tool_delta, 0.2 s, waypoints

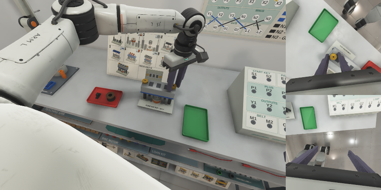R 370 277 35, 0 100 0, 87 0 -49, 128. L 137 390 389, 0 100 0, -86 0 -52, 37. Base. Head 29 49. Camera 531, 0 76 65, 100 0 0

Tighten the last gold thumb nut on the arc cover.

R500500500 L500500499500500443500 B500500501 E500500
